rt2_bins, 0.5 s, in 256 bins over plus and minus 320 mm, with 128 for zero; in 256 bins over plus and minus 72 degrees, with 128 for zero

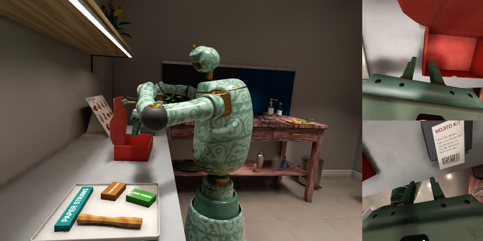R 372 -343 148, 2 1 -100, 0 -100 -1, 37. L 455 143 146, 26 -3 -96, -13 -99 -1, 33. Base. Camera 277 1111 384, -4 -98 -17, -100 3 5

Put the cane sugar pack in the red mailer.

0 128 128 128 128 128 128 168 129 176 127 143 138 67 139 128 128 128
